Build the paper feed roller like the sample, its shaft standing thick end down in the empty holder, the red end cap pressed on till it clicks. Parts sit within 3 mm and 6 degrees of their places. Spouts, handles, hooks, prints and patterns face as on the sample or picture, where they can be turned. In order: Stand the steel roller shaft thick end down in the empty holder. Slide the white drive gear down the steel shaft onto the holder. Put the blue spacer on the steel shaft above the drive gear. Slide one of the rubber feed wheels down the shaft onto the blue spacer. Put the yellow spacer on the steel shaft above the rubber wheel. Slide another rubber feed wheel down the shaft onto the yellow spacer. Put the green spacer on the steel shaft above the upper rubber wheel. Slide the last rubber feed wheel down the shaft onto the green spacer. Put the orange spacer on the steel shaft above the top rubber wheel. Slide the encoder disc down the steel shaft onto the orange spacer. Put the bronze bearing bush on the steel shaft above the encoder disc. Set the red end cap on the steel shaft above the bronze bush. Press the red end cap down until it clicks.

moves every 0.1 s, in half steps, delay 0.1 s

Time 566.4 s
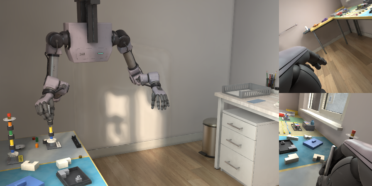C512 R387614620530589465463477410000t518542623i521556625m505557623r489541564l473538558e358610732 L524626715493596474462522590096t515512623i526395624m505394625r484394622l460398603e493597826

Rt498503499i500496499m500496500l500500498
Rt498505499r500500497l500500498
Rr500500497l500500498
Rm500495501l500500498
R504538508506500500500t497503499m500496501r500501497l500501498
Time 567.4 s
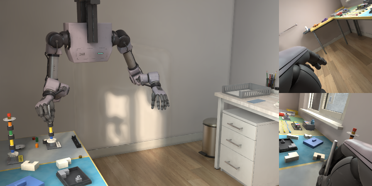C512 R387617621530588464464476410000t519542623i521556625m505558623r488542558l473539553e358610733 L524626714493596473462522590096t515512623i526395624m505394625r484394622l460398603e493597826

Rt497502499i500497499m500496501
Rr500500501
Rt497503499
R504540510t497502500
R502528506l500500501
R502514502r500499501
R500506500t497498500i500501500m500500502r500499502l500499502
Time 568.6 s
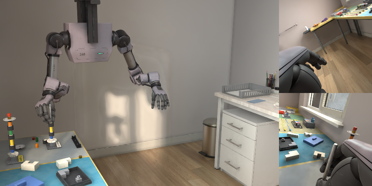C512 R387616621530589467463479409021t516530624i522566625m505567625r489540565l473538559e358610731 L525626715493596474462522590096t515512623i526395624m505394625r484394622l460398603e493597826

Rt500498500
Rt500502500
R500498500
R496486506
R488476512
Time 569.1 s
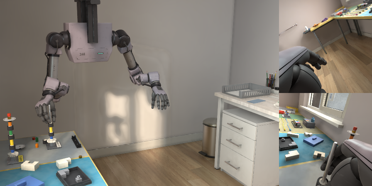C512 R387615621531589467463479409030t515524624i522569625m505569625r489540566l473538559e357610731 L525626715493596474462522590096t515512623i526395624m505394625r484394622l460398603e493597826

R462482524502500494500
R438498538504500488500
R420524545504500486500
R416548547504500486500
R418560545504498484500
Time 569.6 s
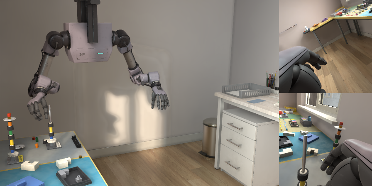C512 R373616629537588469462484409029t515524624i522569625m505569625r489540566l473538559e333604736 L524626715493596474462522590096t515512623i526395624m505394625r484394622l460398603e493597826

R420566541504498480500
R428576533506496474500
R444578524508496470500
R468566514506498476500
R490546504504498484500
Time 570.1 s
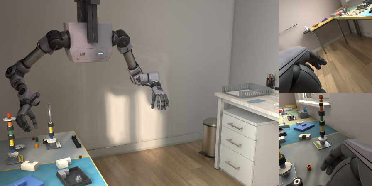C512 R356635639557579475462498407029t515524624i522569625m505569625r489540566l473538559e298578742 L524626715493596474462522590096t515512623i526395624m505394625r484394622l460398603e493597826

R502524500
hold
hold
hold
R506508498t500502500m500499500
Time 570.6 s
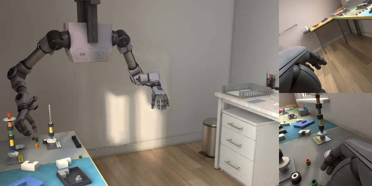C512 R356638639559577476463500407029t515524624i522569625m505569625r489540566l473538559e300580743 L525626715493596474462522590096t515512623i526395624m505394625r484394622l460398603e493597826

R510516496t500503500
R518522494t501505499i500499500m500498499r500500498l500500498
R520526492t500501500m500499500r500501500l500500501
R518522492t500499500r500500501l500500501
R514518494t500500501r500500501l500500501
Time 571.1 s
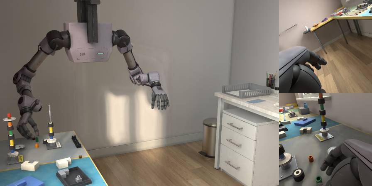C512 R360644637559577476463500407025t515527624i522568625m505567625r489540566l473538560e309589745 L525626715493596474462522590096t515512623i526395624m505394625r484394622l460398603e493597826

R510514496t500504500i500497500m500496500
R510510496t500505500
Rt500505499i500497500m500495500
Rt500504500i500497500m500496500
Rt500504500i500497500m500496500
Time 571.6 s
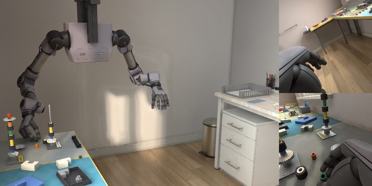C512 R362646637559577476463500407015t515533624i522564625m505562625r489540566l473538560e313592745 L525626715493596474462522590096t515512623i526395624m505394625r484394622l460398603e493597826

Ri500497500m500495500
Rt500504500i500496500m500495500
Rt500504500m500495500
R500502500t500499500i500496500m500501500
Rt500504499i500499500m500499499
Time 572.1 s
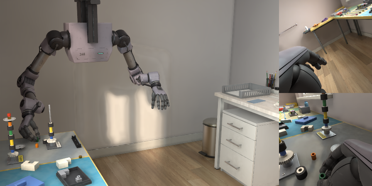C512 R362646637559577476463500407009t515535625i522561625m505557626r489540566l473538560e313592745 L525626715493596474462522590096t515512623i526395624m505394625r484394622l460398603e493597826

Rt500506498m500498499r500500497l500500498
R500500500m500497499
Ri500498499r500500497l500500497
Rm500497499r500501498
R500498500r500501498l500501498
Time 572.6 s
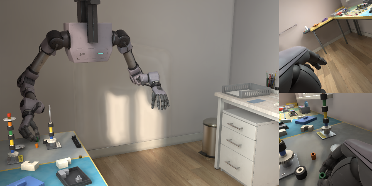C512 R362646637559577476463500407008t515536624i522561625m505557625r489540562l473538557e313592746 L525626715493596474462522590096t515512623i526395624m505394625r484394622l460398603e493597826

R500488500
R500472500
R504444498
R510422494502502502500
R520410488502502504500
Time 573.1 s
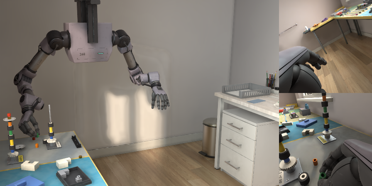C512 R362638636559577476463500407008t515536624i522561625m505557625r489541561l473539555e309589744 L525626715493596474462522590096t515512623i526395624m505394625r484394622l460398603e493597826

R532406482500502504500
R538406478500500504500
R540406478500500504500
R538408478500500504500
R538404478500500504500
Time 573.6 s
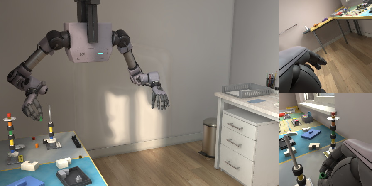C512 R372611631555580476461499408008t515536624i522561625m505557625r489541561l473539555e304584731 L525626715493596474462522590096t515512623i526395624m505394625r484394622l460398603e493597826

R536404478
R534410476500498504500
R542424470500498504500
R550442464500498504500t502504499i500497499r500500499l500500499
R548468472
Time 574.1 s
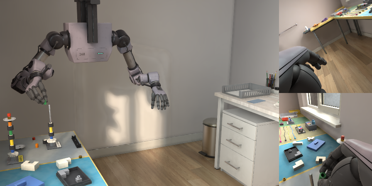C512 R382589624553581476462498407008t515536624i522561625m505557625r488541561l473539555e324595715 L525626715494596474462522590096t515512623i526395624m505394625r484394622l460398603e492598826

R534490480
R516500490
hold
hold
hold
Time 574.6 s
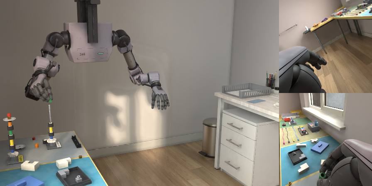C512 R387588621553582477463497407008t516536624i522561625m505556625r488541560l473539555e337600711 L525626715493596474462522590096t515512623i526395624m505394625r484394622l460398603e493597826

R500500500498500506500
R500500500498500512500
R500502500500500518500
R500506502500500522500t499504499m500499500
R500508502500500520500
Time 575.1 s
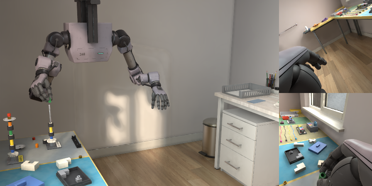C512 R386588621545586476463493407008t516536624i522561625m505556625r488541560l473539555e343602711 L525626715493596474462522590096t515512623i526395624m505394625r484394622l460398603e493597826

R500514502500500512500
R500516500500500506500
R500518500
R500530500
R500546500
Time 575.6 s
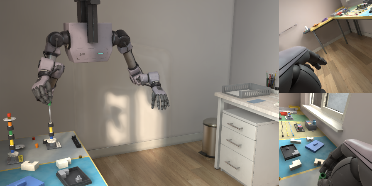C512 R386593621537590476464490407008t515536624i522561625m505556626r488541560l473539555e352605714 L525626715493596474462522590096t515512623i526395624m505394625r484394622l460398603e493597826

R500562500
R500574500
R500572500
R500564502
R500544500
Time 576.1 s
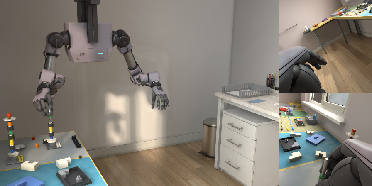C512 R386609621537590476464490407008t514536624i522561625m505556626r488541560l473539555e351607723 L525626715493596474462522590096t515512623i526395624m505394625r484394622l460398603e493597826

R498526500
Rt502504499m500498499
R500502500
hold
hold
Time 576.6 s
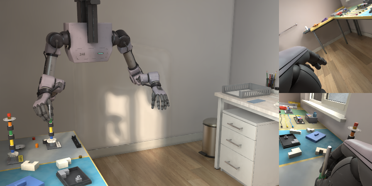C512 R386614621537590476464490407008t516536624i522561625m505556625r488541560l473539555e351608726 L525626715493596474462522590096t515512623i526395624m505394625r484394622l460398603e493597826

R500500500
Rt500503499i500498499m500499499
Rt500501500i500499500m500499500
R500498500t500499500i500501500m500501500
hold
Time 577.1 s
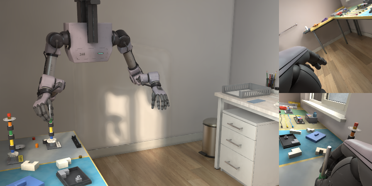C512 R386614621537590476464490407009t516535625i522561625m505556625r488541560l473539555e351608726 L525626715493596474462522590096t515512623i526395624m505394625r484394622l460398603e493597826

Rt500499500i500501500m500502500
Rt500499500i500501500
Rt500497500i500503500m500503500
Rt500493500i501506500m500508500r500500502l500500501
Rr500499504l500499503
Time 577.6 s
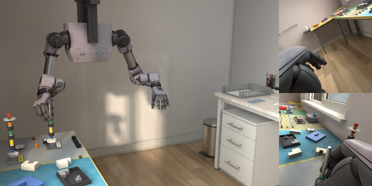C512 R386614621537590476464490407016t516531625i522565625m505561625r488541561l473539555e351608726 L525626715493596474462522590096t515512623i526395624m505394625r484394622l460398603e493597826

Ri500503500r500499504l500499504
R500498500t500499500i500499500r500499503
R496488504t500497500i500502500m500504500r500500502l500500502
R488478508t500494500i501506500m500507500
R470478520500504496500t500492500i501508500m500508500
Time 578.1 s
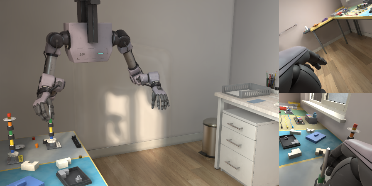C512 R385612622538589476464490407029t515525625i523570625m505569625r489540565l473538559e349608725 L525626715493596474462522590096t515512623i526395624m505394625r484394622l460398603e493597826

R454486532500508492500m500506500
R442516544502510490500i500502500
R442550546502512490500
R450578540502516488500
R464588532500518486500
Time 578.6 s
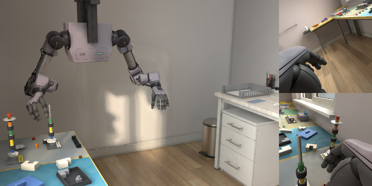C512 R373616631542587473456494411040t515519625i523575625m505575625r489540566l473538559e328602734 L524626715493596474462522590096t515512623i526395624m505394625r484394622l460398603e493597826

R480590520500520486500
R494584510502520488500
R504566502502518490500
R508540498500512494500
R506518496
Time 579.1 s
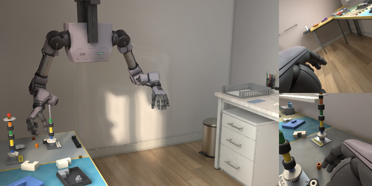C512 R370637634546582466440500420040t515519625i523575625m505575625r489540566l473538559e333604747 L525626715493596474462522590096t515512623i526395624m505394625r484394622l460398603e493597826

hold
hold
hold
R504508498t500501500i500499500m500498500
R508516494
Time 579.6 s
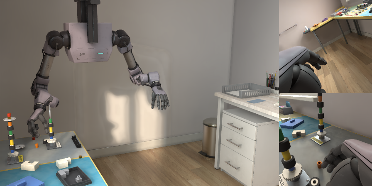C512 R371638634546582466440500420040t515519625i523575625m505575625r489540566l473538559e334604747 L525626715493596474462522590096t515512623i526395624m505394625r484394622l460398603e493597826

R512524490i500499500m500499500
R514526488
R514524490
R512518492t500502500i500499500m500498500
R508514494t500505500i500496500m500495500
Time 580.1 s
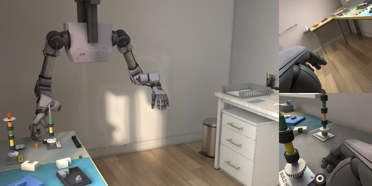C512 R374644631546582466440500420038t515520625i523574625m505573625r489540566l473538559e340606746 L525626715493596474462522590096t515512623i526395624m505394625r484394622l460398603e493597826

R506512496m500495500
Rt500505500i500496500m500495500
R502502498t499505500i500496500m500495500
Rt499505500i500496500m500495500
Rt500505500i500496500m500495500
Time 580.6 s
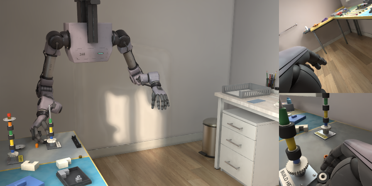C512 R375646630546582466440500420023t515528625i522567625m505565626r489540566l473538559e343607745 L525626715493596474462522590096t515512623i526395624m505394625r484394622l460398603e493597826

Rt500500499i500496500m500499500
Ri500496500
Rt500505499i500499500m500497499
Rt501510498i500499499m500496498r500500499l500500499
Rt501515497i500497499m500494498r500500497l500500497
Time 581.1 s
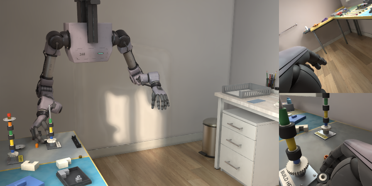C512 R375646630546582466440500420021t515529624i522565625m505564625r489540566l473538559e343607745 L525626715493596474462522590096t515512623i526395624m505394625r484394622l460398603e493597826

Ri500495499m500494498
R500498500t501512497r500500497
R498488500m500493497r500500497l500500498
R498472500l500500498
R498446502500498500500r500500497l500500498
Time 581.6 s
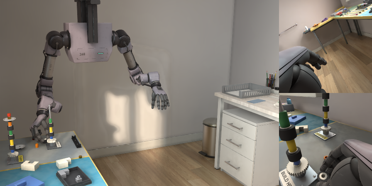C512 R375644631546582466440500420019t515530624i522565625m505564625r489540561l473538555e342607745 L525626715493596474462522590096t515512623i526395624m505394625r484394622l460398603e493597826

R496424504498496500500i500495498m500493498l500501498
R496408504498496500500r500501497l500501498
R496402502500494500500
R500400498500494502500r500501498l500501498
R504396494500494502500
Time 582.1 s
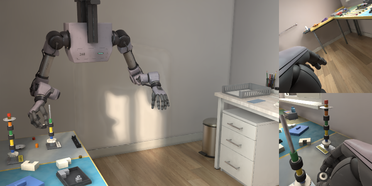C512 R374623631547582467443500418019t515530624i522565625m505564626r488541557l473539553e334604742 L525626715493596474462522590096t515512623i526395624m505394625r484394622l460398603e493597826

R508400490500492502500
R512400486502490502500r500502499l500501499
R516402482502490502500
R522408478502488504500
R536428468502482506500
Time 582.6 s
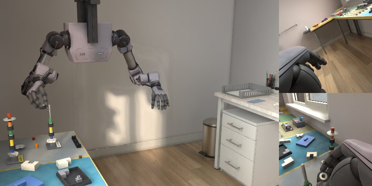C512 R378594628548583472451499413019t515530624i522565625m505564626r488543556l472540551e328599721 L525626715493596474462522590096t515512623i526395624m505394625r484394622l460398603e493597826

R548452462502478508500
R544478466502482506500
R532494476500488504500
R514502488500494502500
hold
